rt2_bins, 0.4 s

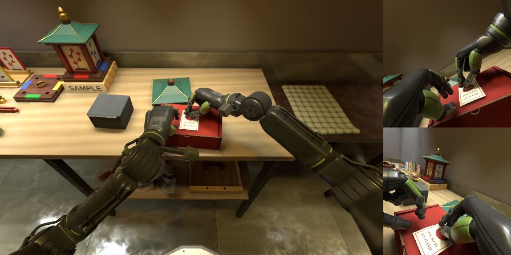R 540 6 89, 5 60 -80, 78 48 40, 0, tips 15 43 123, 24 51 126, 6 51 124, -10 41 60, -22 41 55. L 485 54 101, 58 -18 -80, -81 0 -59, 14, tips 15 -32 124, 24 -61 125, 6 -61 125, -10 -41 66, -22 -39 59. Base. Head 0 50. Camera 97 0 538, 64 0 -77, 0 -100 0

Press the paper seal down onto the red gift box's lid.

0 128 128 128 128 128 128 254 128 128 128 128 128 128 128 128 128 128 128 128 128 128 128 146 145 114 128 128 128 217 128 128 128 128 128 128 128 128 128 128 128 128 128 128 128 128 128 128 128 128
